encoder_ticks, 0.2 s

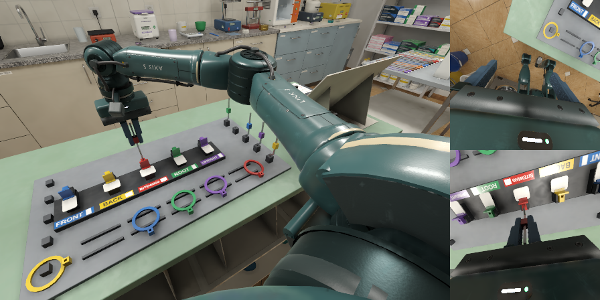R joints 95 27 -90 67 -86 94 -130, 576 -176 138, -1 0 -100, 18 98 0, 12. L joints 125 52 -95 114 120 -102 64, 363 206 285, 0 0 -100, 0 -100 0, 110. Torso joints 367. Base. Head -43 40. Camera 91 -58 465, 56 -52 -64, -68 -73 0
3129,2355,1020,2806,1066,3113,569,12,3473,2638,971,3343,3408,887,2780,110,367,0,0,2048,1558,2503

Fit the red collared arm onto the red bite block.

3123,2359,1018,2813,1064,3107,573,0,3473,2638,971,3343,3408,887,2780,110,367,0,0,2048,1560,2503
